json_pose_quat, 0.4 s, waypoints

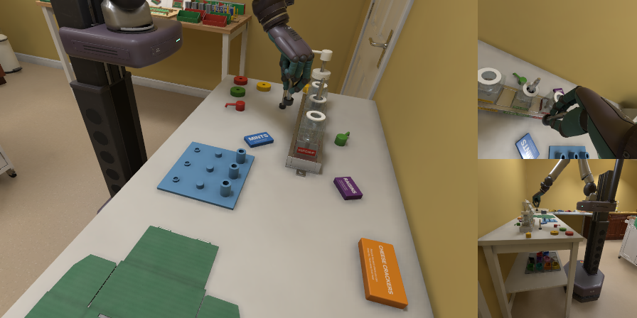R 548 -87 1038, 0 -1 -100, 94 -34 0, 4, tips 16 37 125, 24 56 125, 6 57 126, -10 41 61, -22 40 56. Base. Camera 582 -708 1289, -18 76 -63, 96 28 7
{"arm": {"position": [0.548, -0.087, 1.038], "rotation": [0.003, 0.819, 0.573, -0.001], "gripper": 0.004, "thumb": [0.016, 0.037, 0.125], "index": [0.024, 0.056, 0.125], "middle": [0.006, 0.057, 0.126], "ring": [-0.010, 0.041, 0.061], "little": [-0.022, 0.040, 0.056]}, "base": [0.000, 0.000, 0.000]}

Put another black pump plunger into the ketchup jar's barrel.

{"arm": {"position": [0.619, -0.127, 1.065], "rotation": [0.003, 0.819, 0.574, -0.001], "gripper": 0.000, "thumb": [0.015, 0.043, 0.124], "index": [0.023, 0.054, 0.125], "middle": [0.006, 0.054, 0.125], "ring": [-0.010, 0.040, 0.061], "little": [-0.021, 0.039, 0.056]}}
